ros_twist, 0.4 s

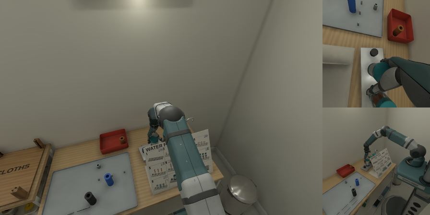R 634 -41 128, -37 -47 -80, 49 63 -60, 96, tips 13 22 128, 24 132 109, 4 135 118. Base. Camera 22 146 940, 74 -25 -62, -32 -95 0

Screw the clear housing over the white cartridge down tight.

twist: {linear: {x: 0.000, y: 0.000, z: 0.000}, angular: {x: 0.00, y: 0.00, z: 0.00}}
gripper: {position: 0.060}
thumb: {thumb_x: 0.004, thumb_y: 0.029, thumb_z: -0.006}
index: {index_x: -0.003, index_y: -0.021, index_z: 0.014}
middle: {middle_x: 0.000, middle_y: -0.010, middle_z: 0.004}
cmd_vel: {linear: {x: 0.000, y: 0.000}, angular: {z: 0.000}}
